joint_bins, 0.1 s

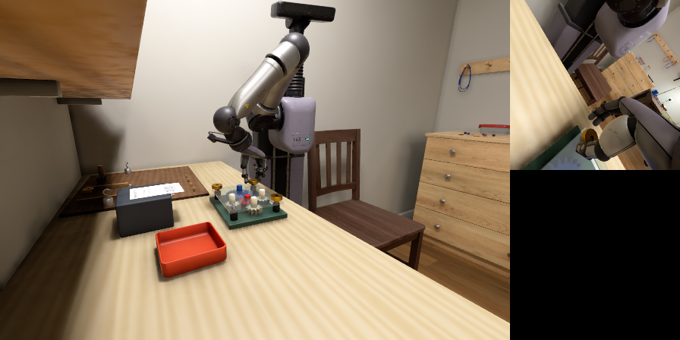R joints 137 -11 -48 124 -131 82 -9, 288 -258 839, 0 0 -100, -36 93 0, 36, tips 10 13 105, 20 61 105, 5 61 105, -8 34 55. Torso joints 645. Base. Camera 945 -478 1043, -92 32 -25, 33 95 0

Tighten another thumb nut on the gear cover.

125 127 132 117 132 132 137 101 128 128 128 128 128 128 128 128 128 128 128 128 128 128 128 128
